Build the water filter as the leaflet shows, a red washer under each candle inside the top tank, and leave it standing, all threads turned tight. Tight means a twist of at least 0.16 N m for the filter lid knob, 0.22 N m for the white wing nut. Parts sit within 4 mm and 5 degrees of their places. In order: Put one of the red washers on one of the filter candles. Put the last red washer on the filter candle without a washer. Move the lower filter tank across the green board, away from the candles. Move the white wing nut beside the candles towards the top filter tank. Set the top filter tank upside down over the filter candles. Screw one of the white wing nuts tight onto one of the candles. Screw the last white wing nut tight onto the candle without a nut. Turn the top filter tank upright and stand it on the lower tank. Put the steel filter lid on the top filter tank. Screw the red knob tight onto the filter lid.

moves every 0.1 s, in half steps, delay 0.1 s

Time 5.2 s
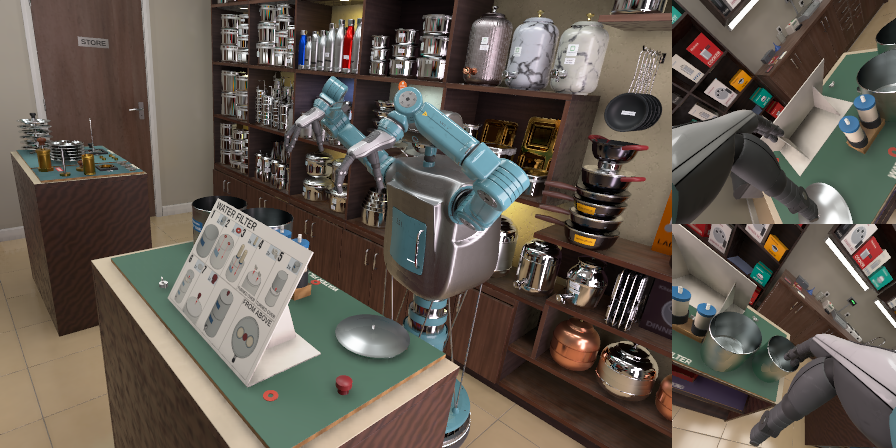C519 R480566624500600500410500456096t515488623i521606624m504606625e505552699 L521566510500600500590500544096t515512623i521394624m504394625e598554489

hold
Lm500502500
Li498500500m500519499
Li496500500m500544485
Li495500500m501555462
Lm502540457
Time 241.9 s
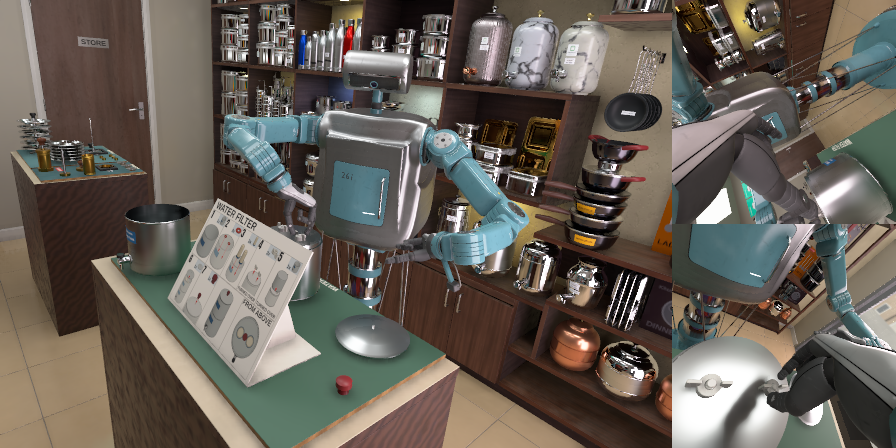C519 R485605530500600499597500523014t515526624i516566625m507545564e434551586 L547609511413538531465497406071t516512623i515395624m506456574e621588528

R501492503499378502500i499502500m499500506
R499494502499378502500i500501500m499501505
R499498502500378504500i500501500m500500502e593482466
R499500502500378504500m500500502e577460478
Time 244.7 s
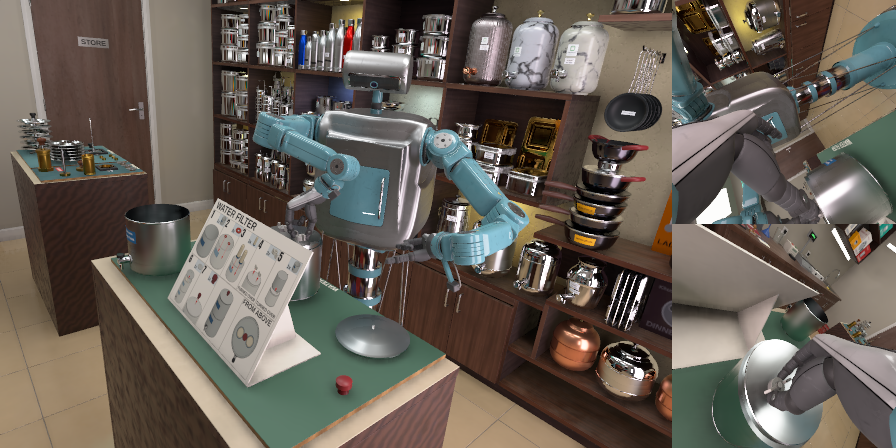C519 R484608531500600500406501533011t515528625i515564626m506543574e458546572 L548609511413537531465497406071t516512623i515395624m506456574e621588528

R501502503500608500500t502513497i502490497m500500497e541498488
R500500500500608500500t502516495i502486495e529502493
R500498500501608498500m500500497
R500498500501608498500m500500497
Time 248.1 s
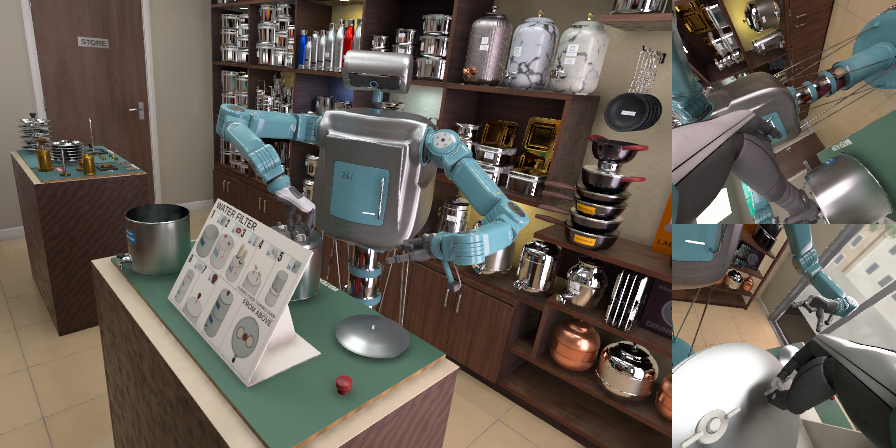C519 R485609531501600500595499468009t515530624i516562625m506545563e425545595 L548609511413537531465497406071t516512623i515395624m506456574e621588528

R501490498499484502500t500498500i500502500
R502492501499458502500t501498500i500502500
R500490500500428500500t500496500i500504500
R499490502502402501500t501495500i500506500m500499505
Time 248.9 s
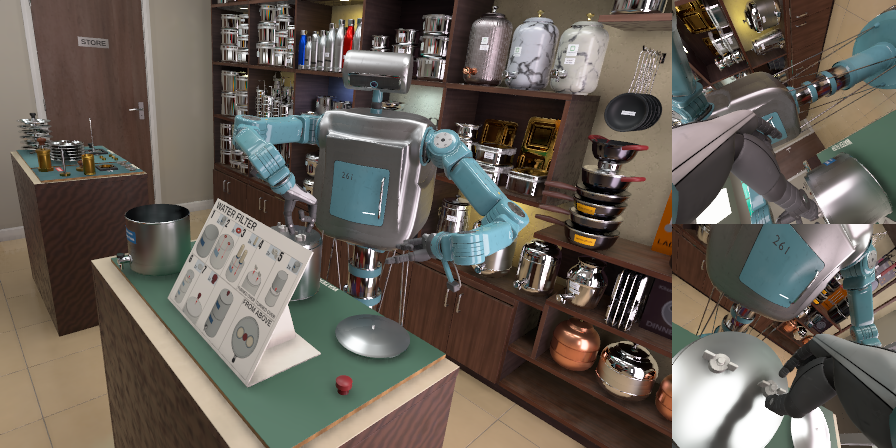C519 R485604531501600500582499557020t515523625i516570625m507544569e443550579 L548609511413537531465497406071t516512623i515395624m506456574e621588528

R499498502500378504500
R500500500500378504500m500500502e583474476
R498500499498378504500
R496500500499378502500
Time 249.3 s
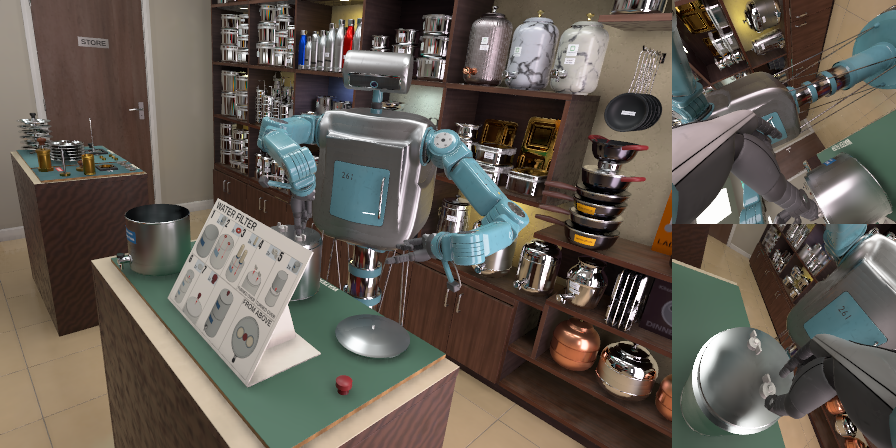C519 R485603531501600500508500600020t515522625i515571625m507543573e463548570 L548609511413537531465497406071t516512623i515395624m506456574e621588528

R497500501501378503500
R498500499499378502500e481482506
R499500497500378500500e459494512
R499504497500378500500e446504517
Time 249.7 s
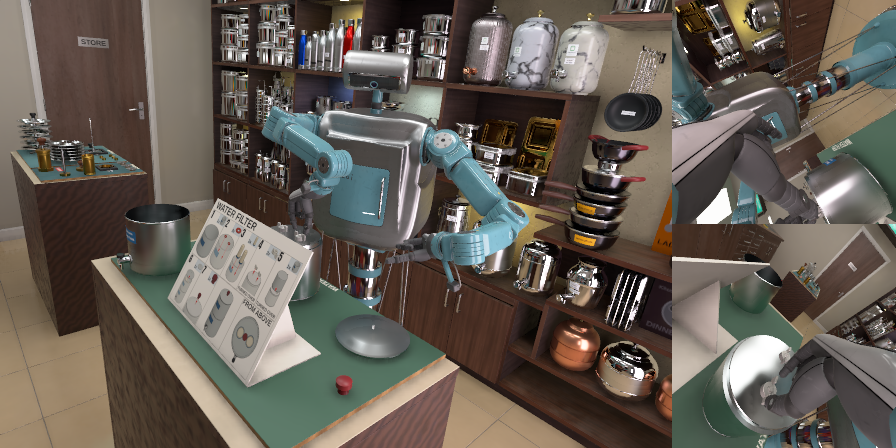C519 R484603531500600500427500568020t515522625i515571625m507543574e464542571 L548609511413537531465497406071t516512623i515395624m506456574e621588528

R501510498497380501500e450472521
R502510501500416500500e467456519
R501504503502462501500e490470510
R500500500500492500500
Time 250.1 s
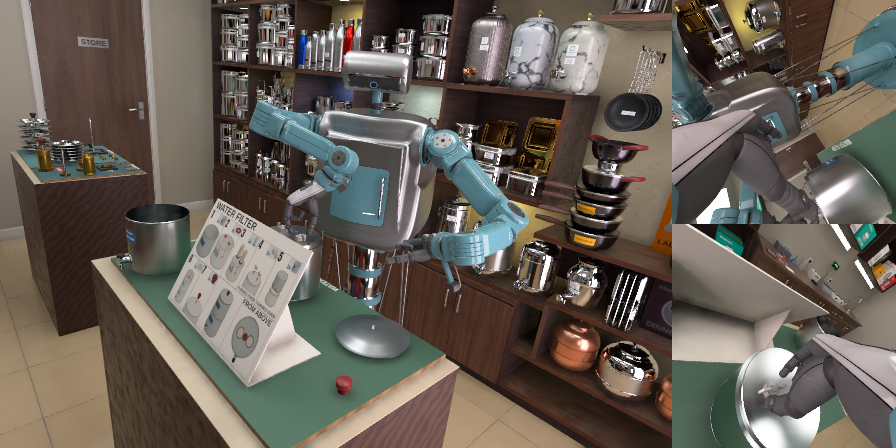C519 R484605531500600500400500495020t515522625i515571625m507543574e455538574 L547609511413537531465497406071t516512623i515395624m506456574e621588528

hold
hold
hold
hold
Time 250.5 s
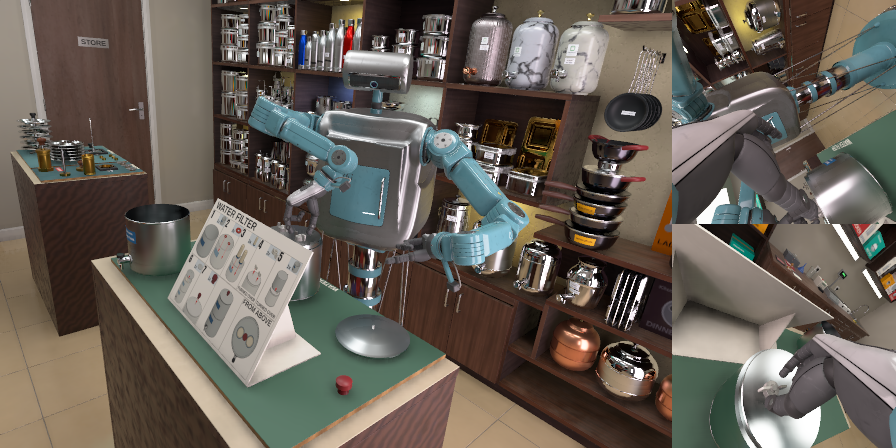C519 R484605531500600500400500492020t515522625i515571625m507543574e455536575 L548609511413537531465497406071t516512623i515395624m506456574e621588528

hold
hold
R500512500t500503500i500499500
R500520500500502500500t500506500i500496500
R500516500500510500500
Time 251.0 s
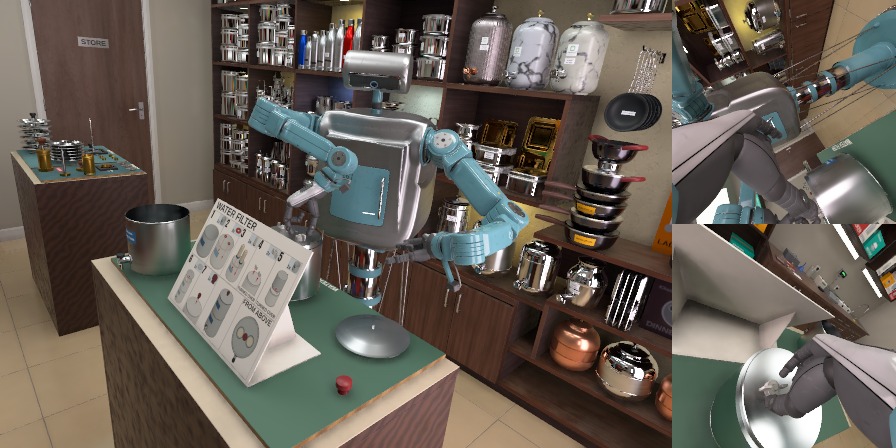C519 R484606531500600500400500492018t515524625i515570625m507543574e455537575 L548609511413537531465497406071t516512623i515395624m506456574e621588528

R500506500500522500500t500505500i500496500e506522494
R500504500500548500500t500505500i500495500e511554488
R500506500500572500500t500500499
R500508500500592500500t500499500i500495500
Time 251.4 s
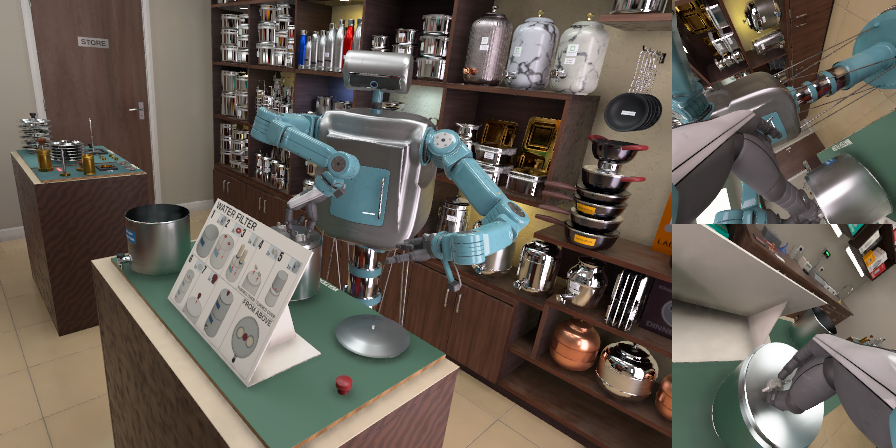C519 R484608531500600500402500517010t515529625i515565625m507543574e456543573 L548609511413537531465497406071t516512623i515395624m506456574e621588528

R500504500500604500500t501505499i501497499e544512485
R502502501501608498500t502512497i502492497m500500497e540498489
R502500501500608500500t502517495i502487495e529500493
R500500500500608500500t502516495i502485495m500500497
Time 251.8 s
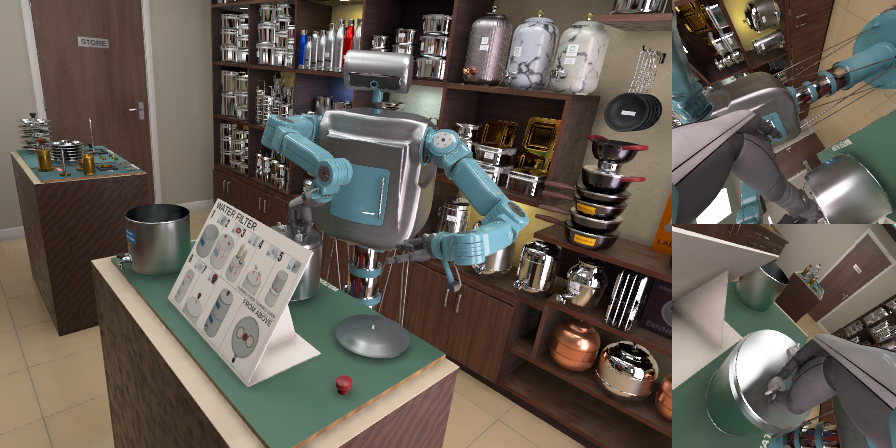C519 R484609531501600500440501580008t515530624i516563625m507543573e464547570 L548609511413537531465497406071t516512623i515395624m506456574e621588528

R500498500500608500500m500500497
R500498500501608498500m500500497
R500498500500600500500m500500497
R502498501500564500500t502515496i502486496m500500497
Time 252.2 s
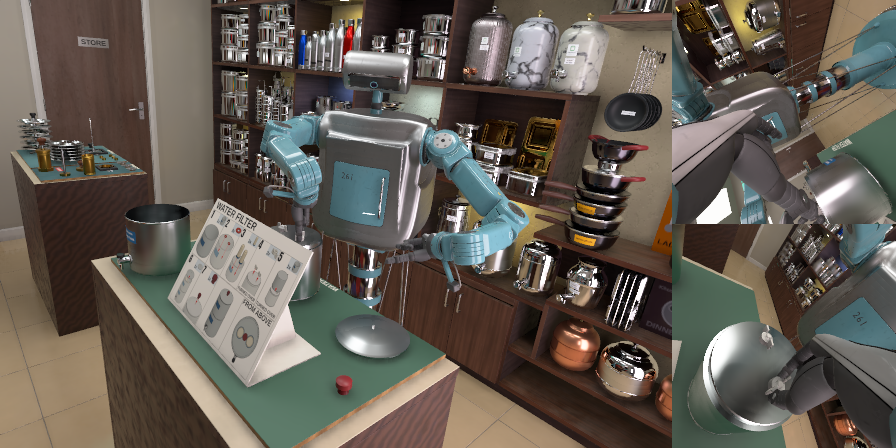C519 R485609531500600500515500599007t515531624i516563625m507544569e464551570 L548609511413537531465497406071t516512623i515395624m506456574e621588528

R502498501500524500500t501512497i501488497m500500497
Rm500500497
Rt502513496m500500497
Rt502514496i502487496
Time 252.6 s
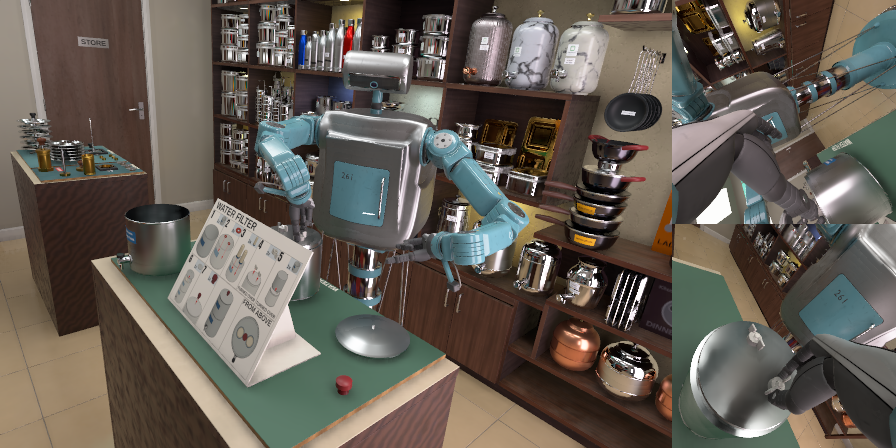C519 R485609531500600500533500594008t515531624i515563625m507544565e459552572 L548609511413537531465497406071t516512623i515395624m506456574e621588528

Rt502515495i502486495m500501498
Rt501510497i501491497
R500500500500502500500t501506498i501495498
R500500500500532500500t501506499
R500500500500572500500
R500500500500598500500e416494539
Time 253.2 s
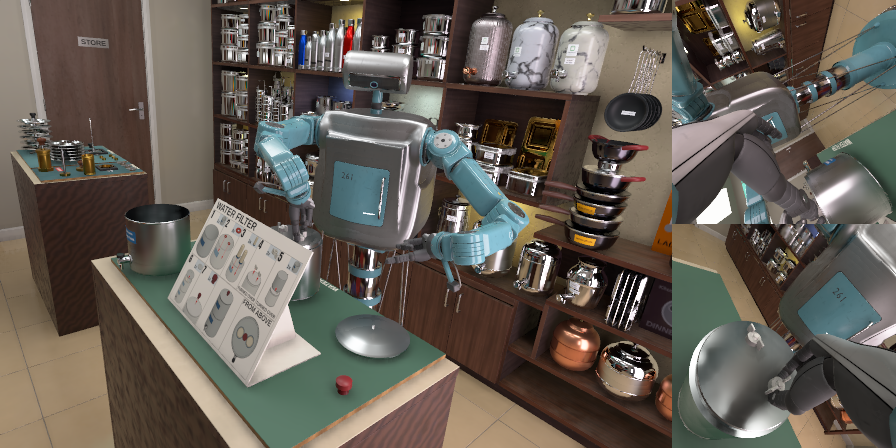C519 R485609531500600500541500591009t515530624i516563625m507545563e457552572 L548609511413537531465497406071t516512623i515395624m506456574e621588528

R501498498501606498500
R501498498501608498500t501508498i501493499
R501498498499608497500t501509498
R501498498499606497500t501507498i500495499
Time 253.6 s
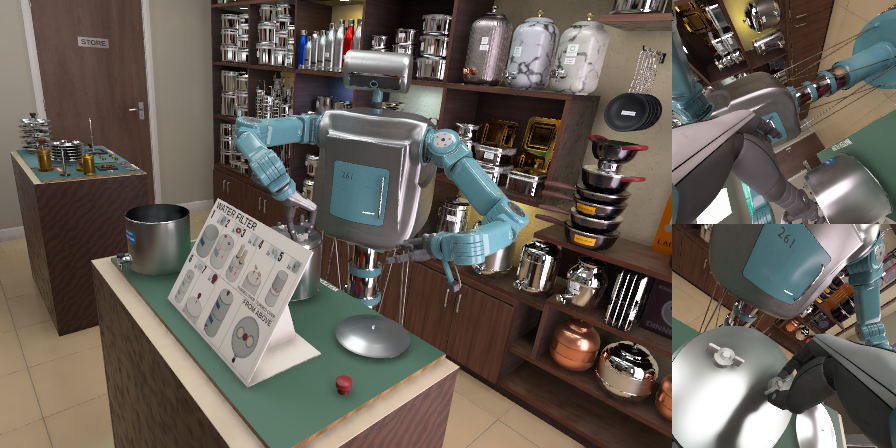C519 R485609531499600500592501539009t515530624i516563625m507545563e439551582 L548609511413537531465497406071t516512623i515395624m506456574e621588528

R501498498499606497500
R503498499499576497500
R503498499499534497500t502508498i501494498
hold
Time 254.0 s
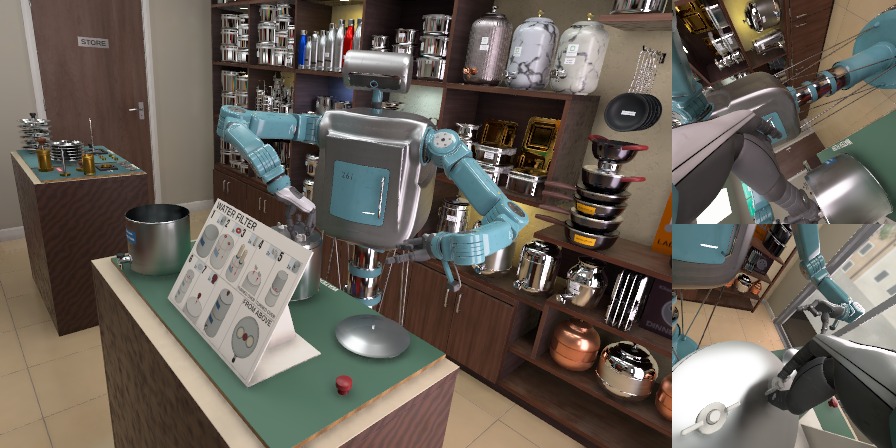C519 R485609531500600500596500471009t514530624i515563625m507545563e426545594 L548609511413537531465497406071t516512623i515395624m506456574e621588528

hold
Rt502510498i501493498
Rt502512497i501491498
Rt502513497i501490497
Rt502514496i501489496
Rt501508498i500493498
R501494498t500501500i500499500
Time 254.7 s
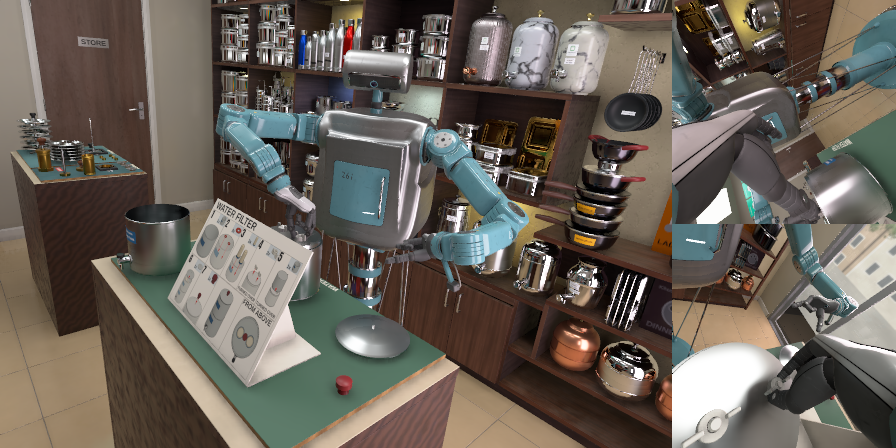C519 R485609531500600500595500468009t515530624i516563625m507545563e425545595 L548609511413537531465497406071t516512623i515395624m506456574e621588528

R501490498500496500500t500499500i500501500
R501490498500488500500t500499500i500502500
R500492500500470500500t500499500i500503500
R499492502502440501500t500498499i500503500
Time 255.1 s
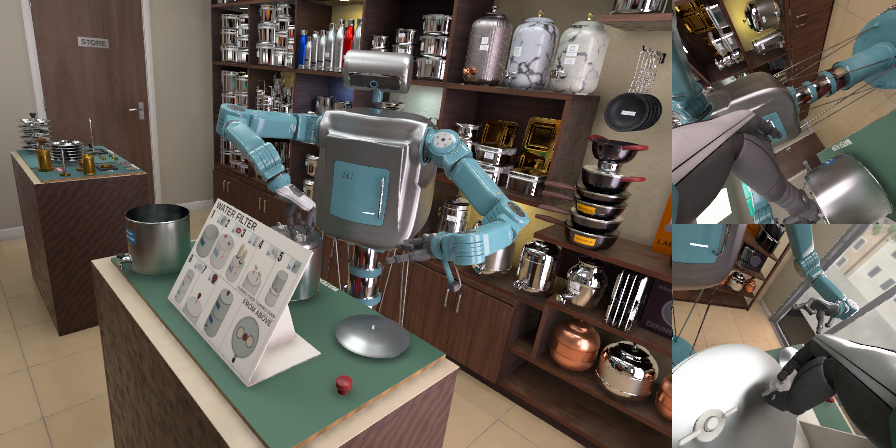C519 R485607530500600500596499472011t514528625i516564625m507545563e426545594 L548609511413537531465497406071t516512623i515395624m506456574e621588528

R499490502501412503500t500494499i500505500m500499503
R500488500499392502500t501495500m500499507
R502488501500382500500i500503500m500498507
R501490503502378501500i500502500m499500506
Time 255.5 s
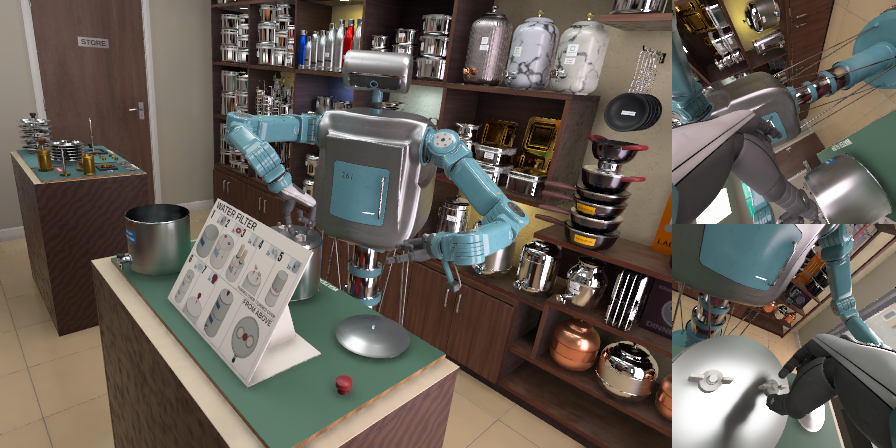C519 R485605530500600499596500529018t514524624i516569625m507544566e435549584 L548609511413538531465497406071t516512623i515395624m506456574e621588528

R499492502501378503500m499500505
R499496502499378502500
R499498502498378504500e585484468
R500500500498378504500e567468481
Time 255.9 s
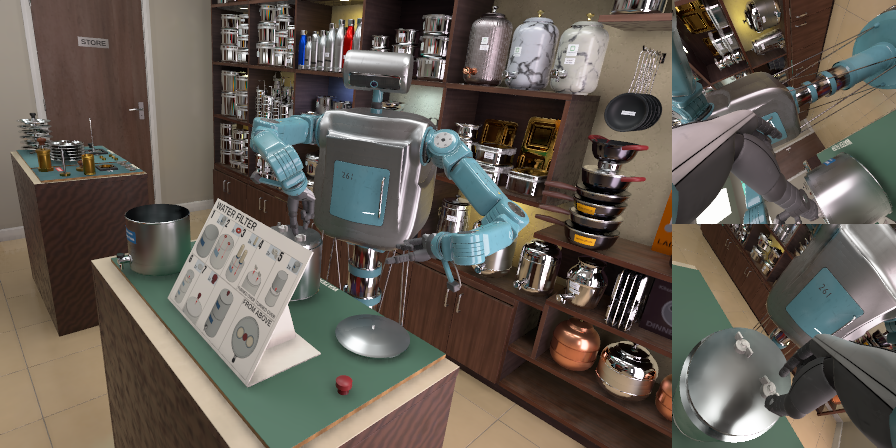C519 R485603531502600500538500593020t515522625i516571625m506543573e457550572 L548609511413537531465497406071t516512623i515395624m506456574e621588528

R498500499500378504500
R496500500501378503500
R497500501499378502500e486480504
R498500499500378500500e464488513
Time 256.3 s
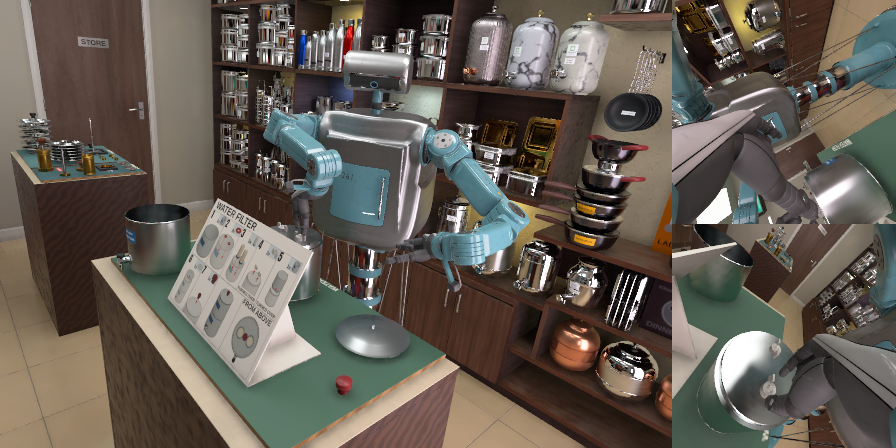C519 R485603531500600500452500587020t515522625i516571625m506543574e466543570 L548609511413537531465497406071t516512623i515395624m506456574e621588528

R499502497500380500500e451500515
R499508497497380501500
R501510498498398499500e459458521
R502506501500442500500e485456515
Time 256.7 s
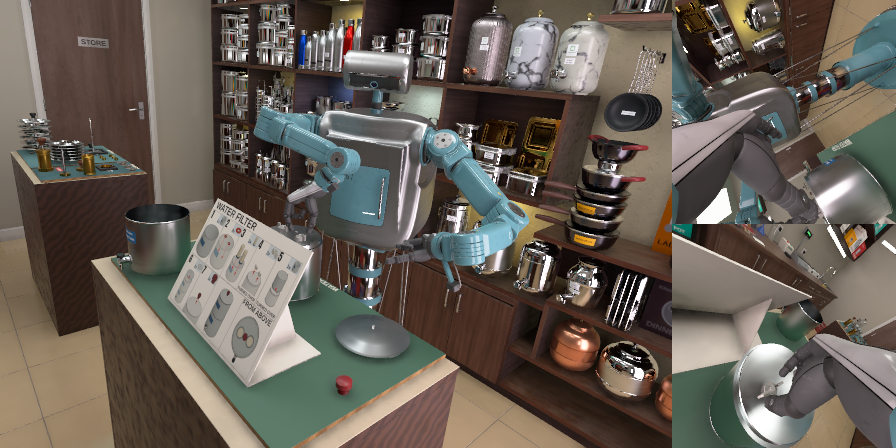C519 R484604530500600499402500517020t515522625i516571625m506543574e457541573 L548609511413537531465497406071t516512623i515395624m506456574e621588528

hold
hold
hold
hold
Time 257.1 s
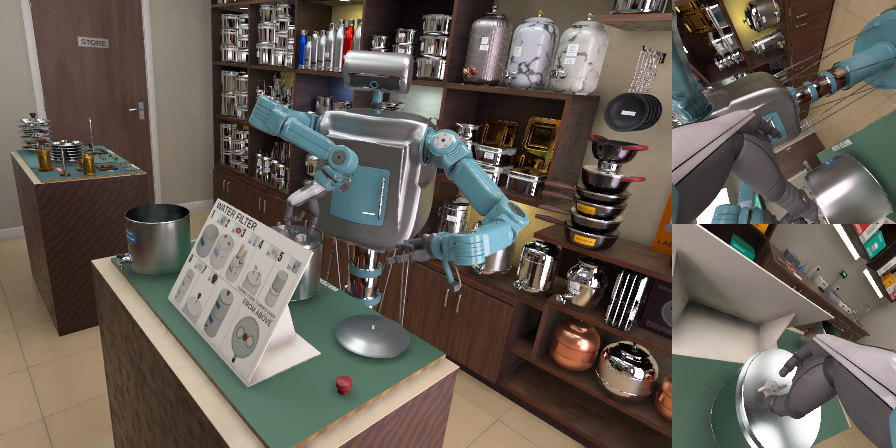C519 R484605530500600500400500492020t515522625i516571625m506543574e455536575 L548609511413537531465497406071t516512623i515395624m506456574e621588528

R499500502
hold
hold
hold
R500510500t500506500i499496500
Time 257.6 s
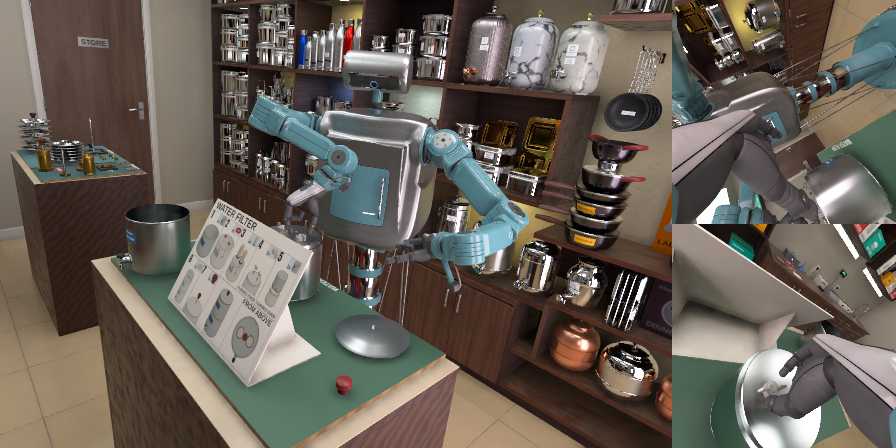C519 R484605531501600500400501492020t515522625i516571625m506543574e455536575 L548609511413537531465497406071t516512623i515395624m506456574e621588528

R500520500
R500518500500510500500t500506500i500496500
R500508500500522500500t500505500i500495500e506526492
R500502500500548500500t500500499e512556486
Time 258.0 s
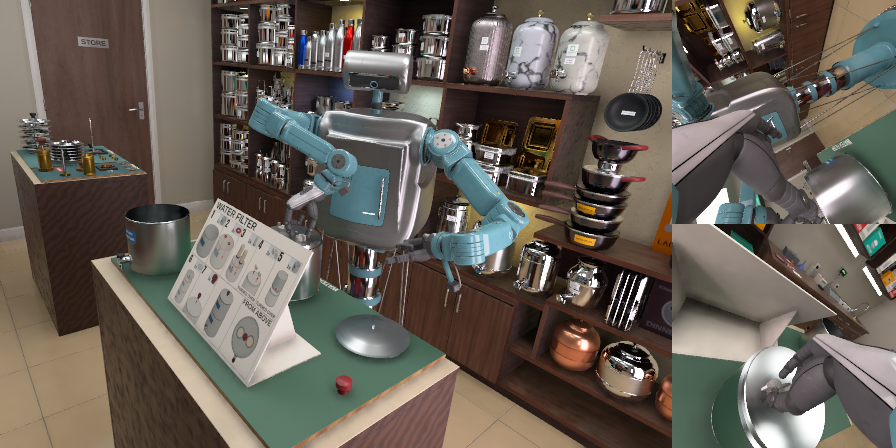C519 R484608531501600500400501495013t515528625i515568625m506543574e455538574 L548609511413537531465497406071t516512623i515395624m506456574e621588528

R500506500500572500500t500499500i500495500e523566483
R500506500502592501500i500495500e537536486
R501504503502604501500i500495500e546506486
R502500501500608500500t501504499i500496499e540500489
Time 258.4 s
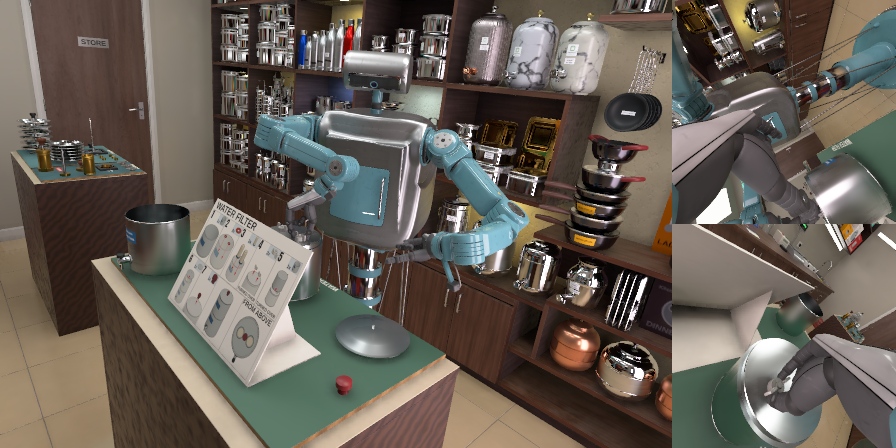C519 R484609531500600500409500542011t514527625i515563626m506543574e460548571 L547609511413538531465497406071t516512623i515395624m506456574e621588528

R502502501500608500500t502511497i501491497m500501498e529506493
R500502500500608500500t503512497i502490496m500500497
R501500498500608500500t503507499i501494498m500500497
R503500499498608499500t504508499i501493498m500500497
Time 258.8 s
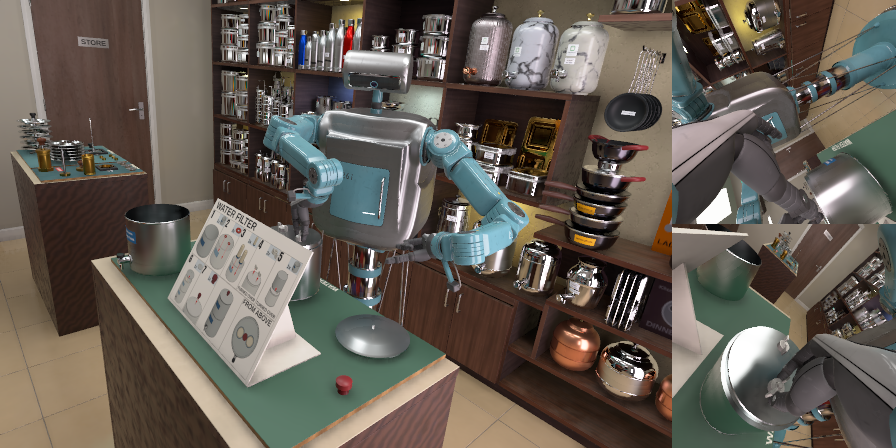C519 R484609531500600500466500594009t513529624i516562625m506544572e466549570 L548609511413537531465497406071t516512623i515395624m506456574e621588528

R502500501500602500500t505509498i501491497m500500497
R503500499501566498500t505511497i500489496m500500497
Rt506513497i500488496m500500497
Rt508515497i501487496m500500497
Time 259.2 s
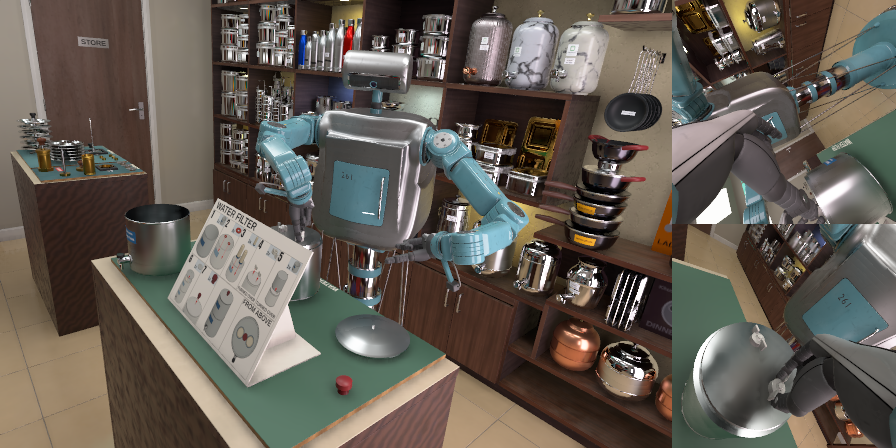C519 R484609531500600500531500595009t508529624i517562625m506544568e459552571 L547609511413538531465497406071t516512623i515395624m506456574e621588528

Rt509515496i501486495m500500497
Ri501485495m500500497
Rm500501498
hold
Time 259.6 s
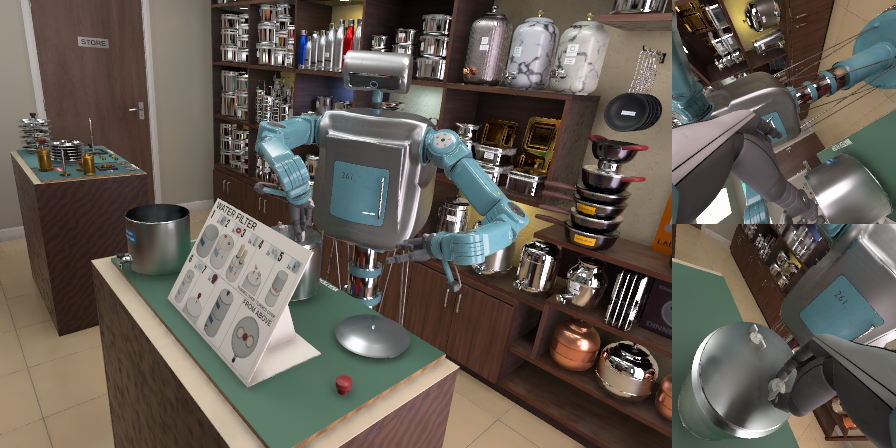C519 R484609531500600500533500594008t508530623i518562625m506544564e459552571 L547609511413537531465497406071t516512623i515395624m506456574e621588528

hold
R503500499498520499500
R503500499498552499500
R502500496498572499500
R502500496498578499500e431492531
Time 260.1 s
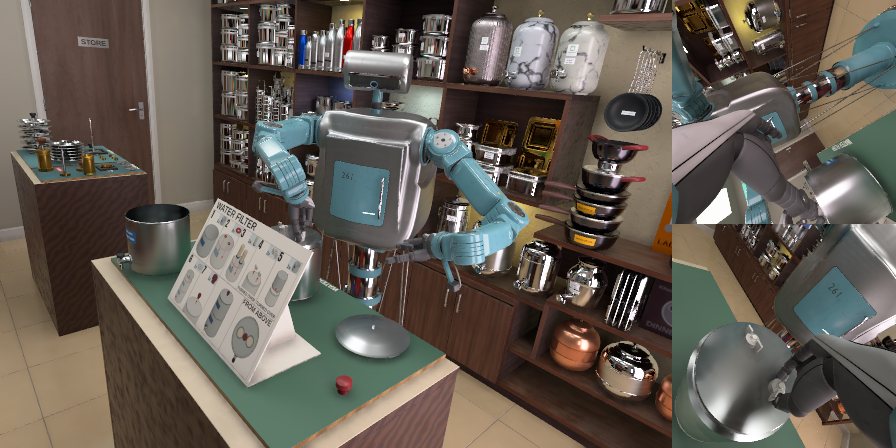C519 R484609531500600500548500588008t507530623i518562625m506545564e455552573 L548609511413537531465497406071t516512623i515395624m506456574e621588528

R505500496498580499500
R505500496498582499500t511515497m500501499
R505500496498562499500
R504498493496532498500
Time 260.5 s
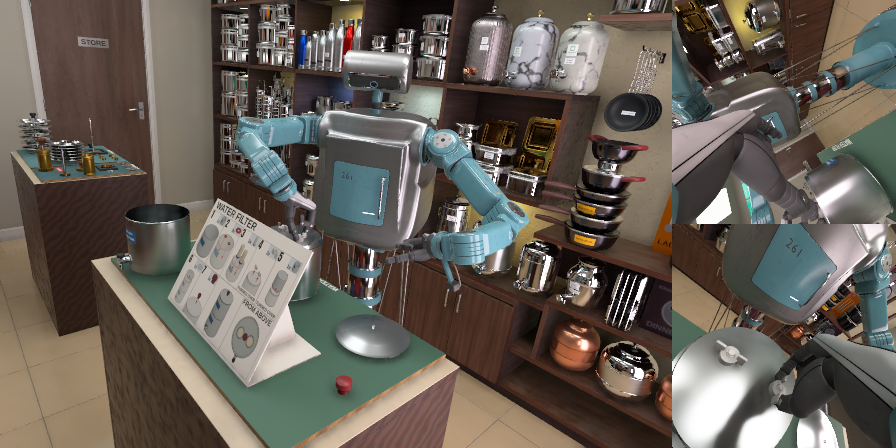C519 R484609532499600501587500550007t502531622i519560625m506545563e441551580 L547609511413537531465497406071t516512623i515395624m506456574e621588528

hold
hold
hold
hold
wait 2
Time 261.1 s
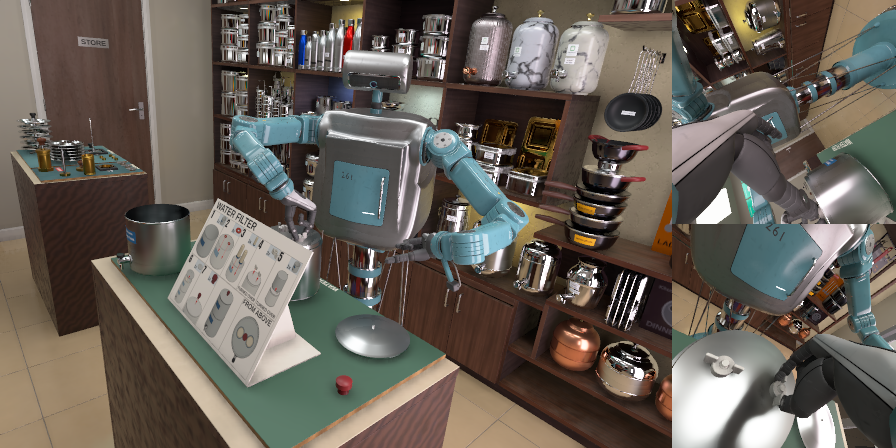C519 R484609532500600501592500539005t499532621i519558624m506546563e438551582 L547609511413538531465497406071t516512623i515395624m506456574e621588528

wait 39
Rt509508500i499493498
R504496493498502499500t501501500i500499500
Rt500499500i500501500
R504494493497500501500t501498500i500502500
R501486494497494501500t501498500i499503500
R503476495497484501500t501497500i499504500
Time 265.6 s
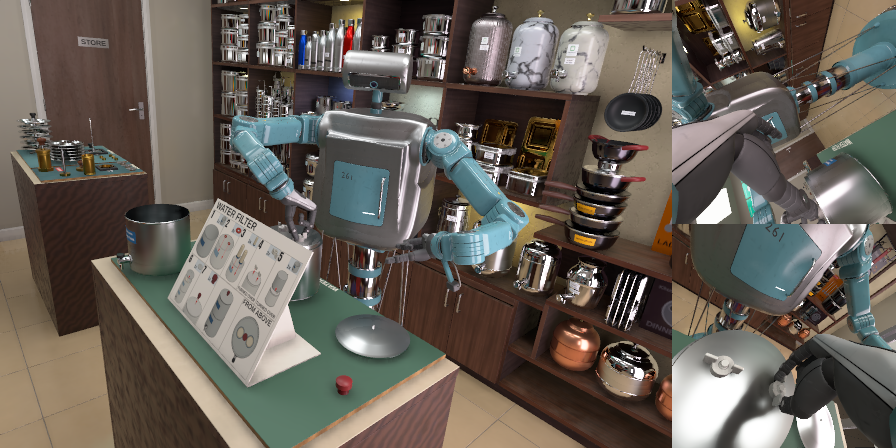C519 R485608531500600501592500539007t498530621i520559625m506546563e438551582 L547609511413537531465497406071t516512623i515395624m506456574e621588528

R502462496497472501500t507490502i499511501m500499504
R500452500496464498500t511486502i498520500m500499506 L496498500
R483446516487468491500t512483502i497528499m500500506 L464484508502502501500
R462444534474476481500t509483502i497521500m500500506 L427470518502506501500
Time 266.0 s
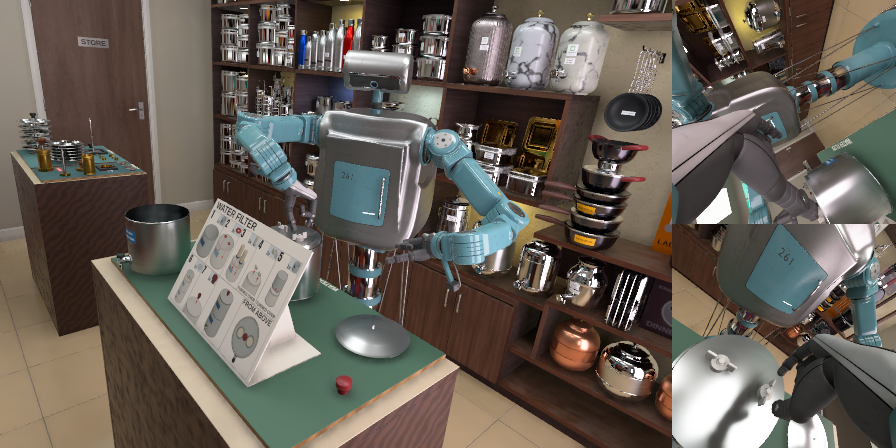C519 R485600531502600499582499557026t507519623i518575625m506544567e442548580 L547608511413537531465497406071t516512623i515395624m506456574e621588528

R443452547461480470500t506482501i498516500m500499505 L403476525502508501500
R437462550453478461500t503482500i498513500m500499504 L397492527501510503500
R438476549452474454500t502483498i499513499 L403506525503510504500
R440488545454474451500i499509498 L405512524504510502500
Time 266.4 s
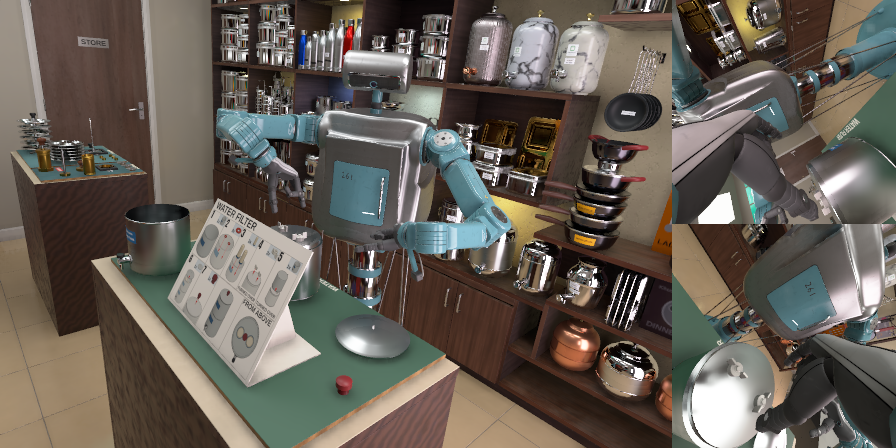C519 R474590540527592472572500569060t514496624i515599625m506544573e424547596 L527605516414536538459498409071t516512623i515395624m506456574e608590524

R436506543457474450500i500504499m500500501 L407520525504510502500
R435526540459474449500 L411526527504510502500
R441562534465478452500 L423536525504510502500
R452592527471482460500 L437544521501508503500
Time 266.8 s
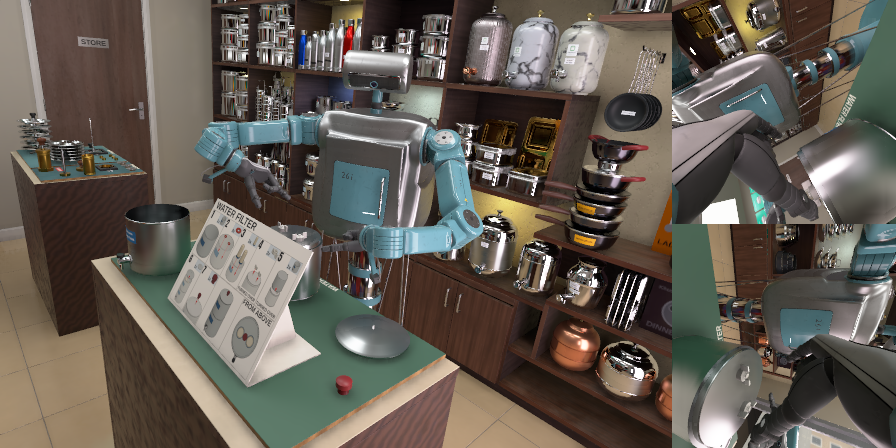C519 R462592548563563455558500582072t515488623i515606624m506544574e413559615 L508609522417533545452500412071t516512623i515395624m506456574e590593522

R468610517484488475500 L458546514
R481610510492494489500 L476542510500500500500
R493594505 L491534504
R496572503e510522490 L495526502500500500500
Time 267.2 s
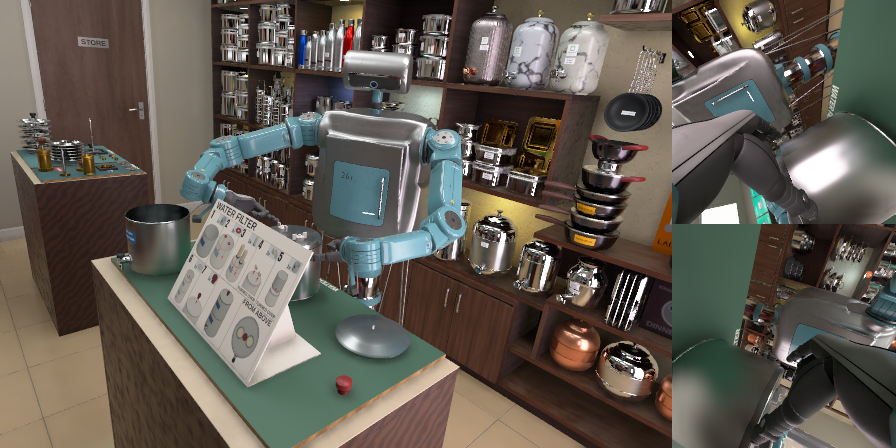C519 R456614552576546454552500586072t515488623i515606624m506544574e414573619 L500618525418532548449500414071t516512623i515395624m506456574e579594524

R498540499 L497514501
R498512499500500500500
hold
hold
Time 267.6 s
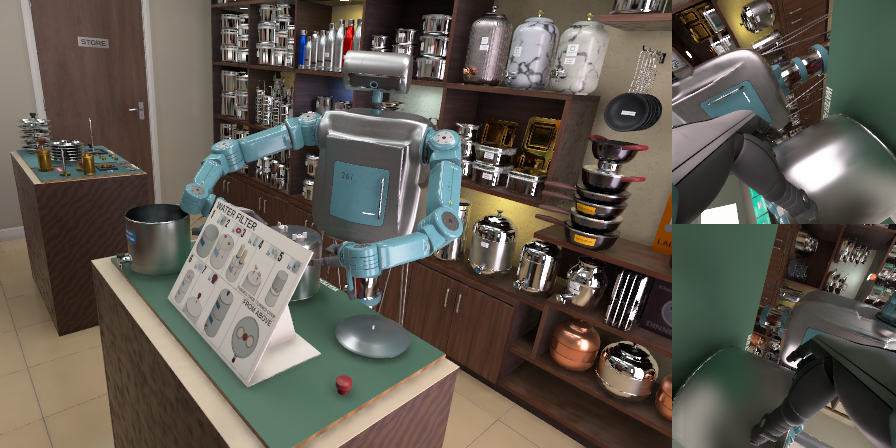C519 R456621552576546454552500586072t515488623i515606624m506544574e416576617 L499621525418532548449500414071t516512623i515395624m506456574e578595525

R500500500
hold
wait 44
R504516497 L497516501
R509534496 L495534504
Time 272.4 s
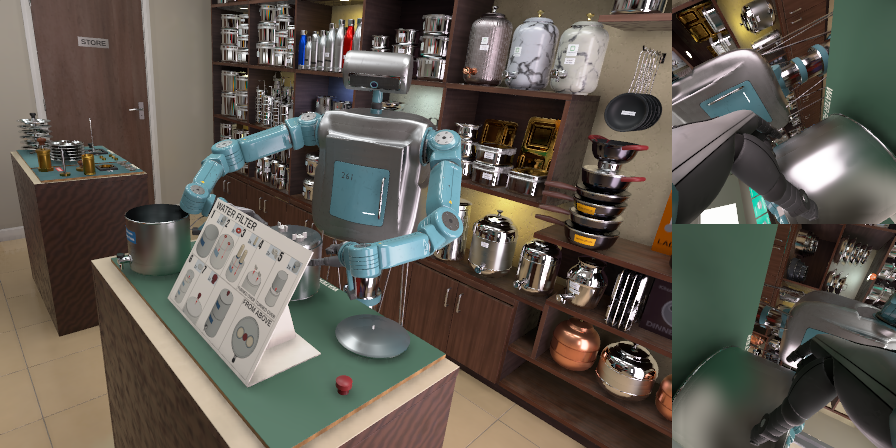C519 R456621552576546454552500586072t515488623i515606624m506544574e416576618 L499621525418532548449500414071t516512623i515395624m506456574e578595525

R515548492 L492548507
R516548491 L489548508
R516532491 L487532507
R515512492 L486512509
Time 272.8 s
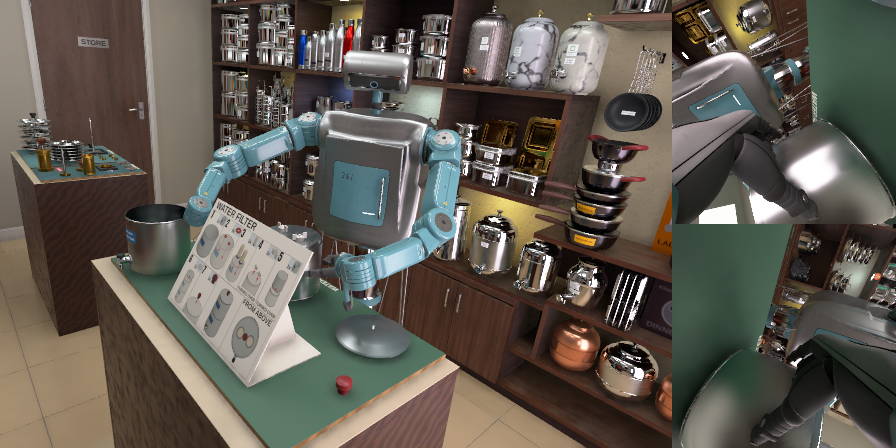C519 R459630550576546454552500586072t515488623i515606624m506544574e419580615 L497630527418532548449500414071t516512623i515395624m506456574e574597527

R515500492 L485500508
R514498491 L484498509
R515498490 L485498508
R518498487t499502501 L484500509
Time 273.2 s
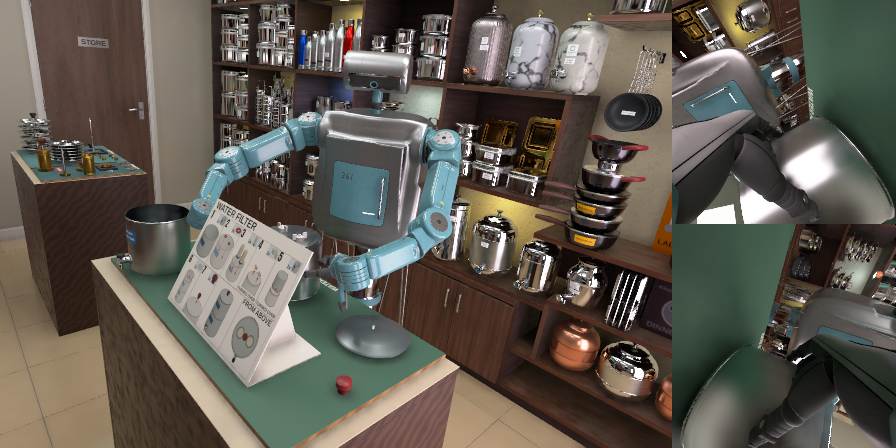C519 R461631549576547454552500586075t516486622i516607623m506544574e420581613 L495631528419532548449500414073t516513622i516393623m506456574e572597528

R520498488t499503501 L484500509t499498501
R523498487i499497501 L484498509t498497501i499504501
Rt499506502i500496502 Lt498495502i499505502m501500501
Rt498507502i499495502 Lt497493502i498506502
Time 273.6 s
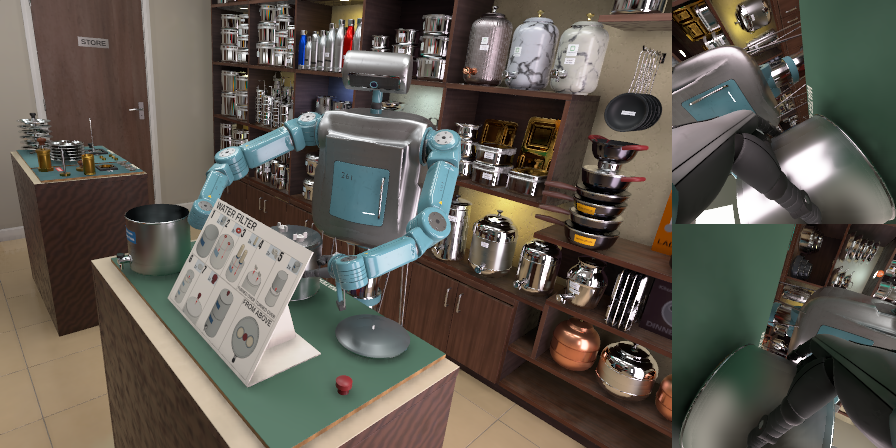C519 R462631549576547454552500585078t516483621i516608623m506543571e420582613 L494631529419533548449500414078t517517621i516390622m506456573e571597528

Rt498508502 Lt497492502i498507502
Rt498509503i499495502m500501505 Lt497491503i498508503
Rt497510503i499494502 Lt497491503i498509503
R519494485t497511503i499493502 L487496507t496490503i498510503m500500502
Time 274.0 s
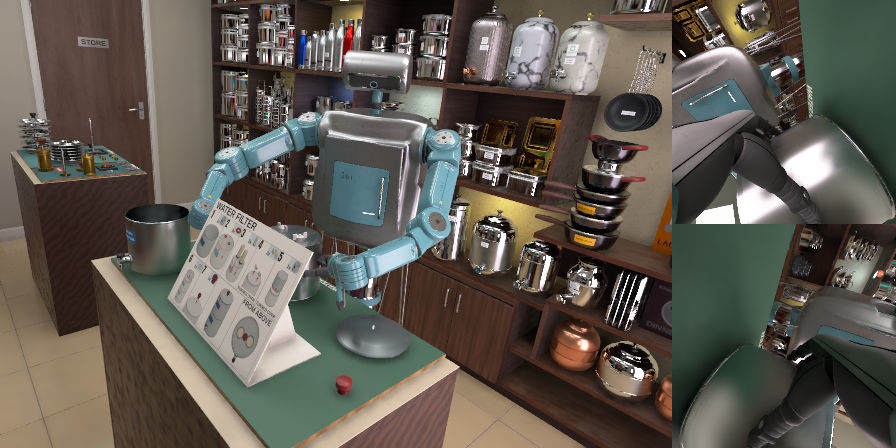C519 R462631549576546454552500585077t516484622i516608623m506544571e420582613 L493631529419533548449500414078t517516621i516390622m507456573e571597528

R521492486t497511503m500501506 L486492509i498511504
R521486486t497512503i499492503 L486488509t496489503i498512504m499500503
R521480486 L486480506t496488503i498513504
R520468488m499500507 L485464508t495487503i498514504
